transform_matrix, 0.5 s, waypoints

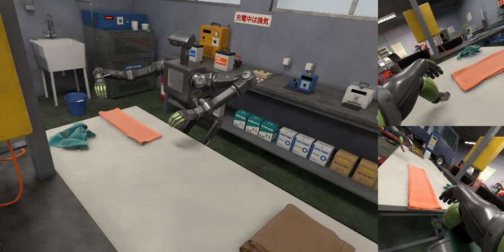R 501 -289 892, 9 46 -88, 42 79 45, 59, tips 15 10 124, 21 84 125, 4 84 125, -13 84 122, -27 86 109. L 387 328 904, 53 -35 -77, -81 4 -58, 54, tips 15 -12 124, 21 -81 126, 3 -82 126, -13 -82 122, -28 -84 109. Base. Camera 1199 1222 1549, -64 -61 -47, -72 69 8
right matrix: -0.904 0.418 0.085 0.501 0.408 0.786 0.465 -0.289 0.127 0.455 -0.881 0.892; gripper: 0.059; thumb: 0.015 0.010 0.124; index: 0.021 0.084 0.125; middle: 0.004 0.084 0.125; ring: -0.013 0.084 0.122; little: -0.027 0.086 0.109
left matrix: -0.239 -0.814 0.530 0.387 -0.934 0.044 -0.355 0.328 0.265 -0.580 -0.771 0.904; gripper: 0.054; thumb: 0.015 -0.012 0.124; index: 0.021 -0.081 0.126; middle: 0.003 -0.082 0.126; ring: -0.013 -0.082 0.122; little: -0.028 -0.084 0.109
base: 0.000 0.000 0.000

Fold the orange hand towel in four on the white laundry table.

right matrix: -0.999 -0.006 -0.031 0.520 -0.024 0.789 0.614 -0.242 0.021 0.614 -0.789 0.844
left matrix: -0.240 -0.813 0.530 0.387 -0.934 0.044 -0.355 0.328 0.265 -0.580 -0.770 0.904; gripper: 0.055; middle: 0.004 -0.082 0.126
